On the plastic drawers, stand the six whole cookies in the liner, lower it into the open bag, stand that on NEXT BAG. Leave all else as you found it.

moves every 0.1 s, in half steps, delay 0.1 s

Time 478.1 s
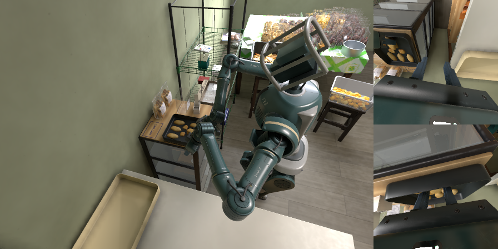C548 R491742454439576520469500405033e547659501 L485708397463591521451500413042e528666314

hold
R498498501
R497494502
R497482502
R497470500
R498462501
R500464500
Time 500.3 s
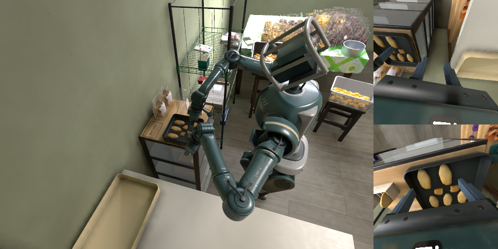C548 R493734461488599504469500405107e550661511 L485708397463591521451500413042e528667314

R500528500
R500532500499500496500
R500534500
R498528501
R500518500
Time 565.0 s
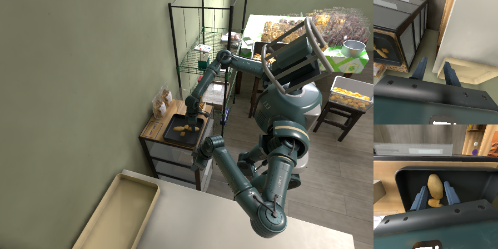C548 R492744461499600500491500400042e540658511 L491708376460591514467500406042e548667302

R500500500500500500497
hold
R500500500500500500497
hold
R500500500500500500497
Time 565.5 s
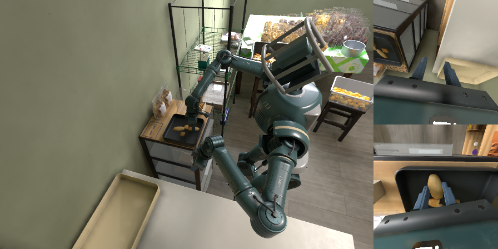C548 R492744461499600500491500400032e540658511 L491708376460591514467500406042e548667302

hold
R503500500
R506500501
R507500503500502500500e503488500
R509500506500506500500e502492503
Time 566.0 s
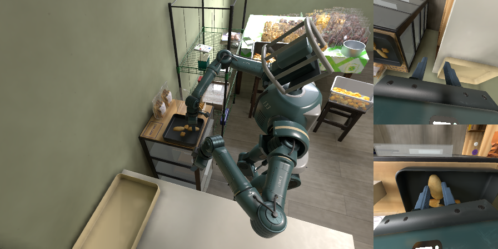C548 R493744461499600500491500400029e540658511 L491708376460591514467500406042e548667302

R511502512500510500500e505494511
R511502522500516500500
R509500526500520500500
R507500527500522500500
R507500524500520500500
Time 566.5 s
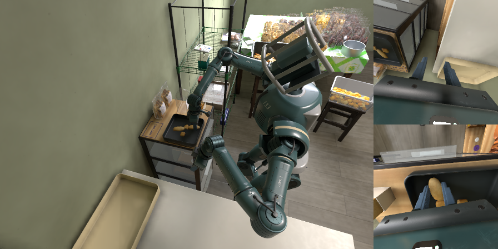C548 R495744465499600500480500402029e542655514 L491708376460591514467500406042e548666302

R506500523500518500500
R506500515500512497500
hold
R500502503500502500500
hold
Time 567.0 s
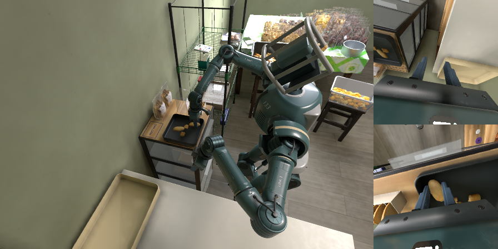C548 R497744470500600500467500406029e544654518 L491708376460591514467500406042e548666302

R500500500
hold
hold
R503492498500500500504
R509484496
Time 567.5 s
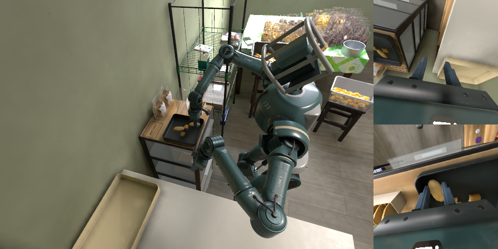C548 R497744470500600500467500406029e544654518 L491708376460591514467500406042e548666302

R524486493
R535494490
R530504491
R520508493500500500487
R510510497
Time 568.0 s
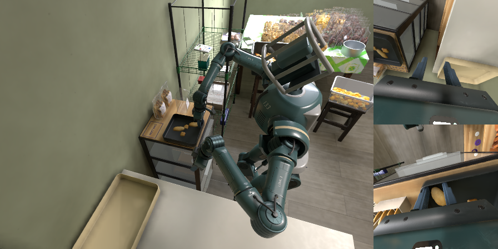C548 R503742468499600500467500406032e545651519 L492708376460591514467500406042e548666302

R504510499
hold
R500504500
R494502502
R491502504
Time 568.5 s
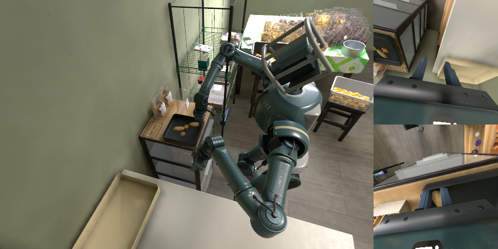C548 R504744468499600500467500406020e545652519 L491708376460591514467500406042e548666302

R487500507
R485500506
R483500507
R483500507e497502495
R483500507e497502495
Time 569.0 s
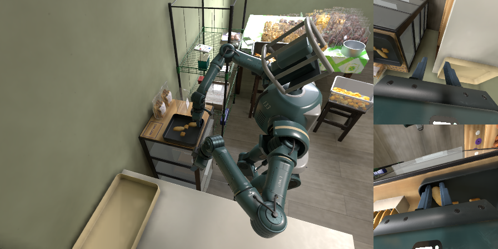C548 R500744469499600500467500406020e545654519 L491708376460591514467500406042e548666302

R481500508e497504495
R483500507e497504495
R483500507
R483502507
R482502506
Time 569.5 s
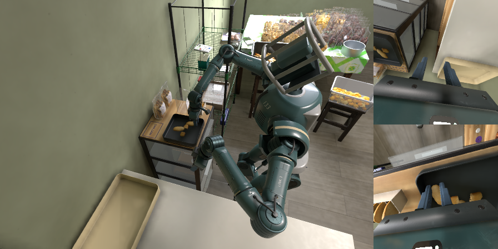C548 R496744471499600500467500406021e544654518 L492708376460591514467500406042e548666302

R484502504500500500497
R484502504500500500496
R482502506
R482504506500500500503
R481504508
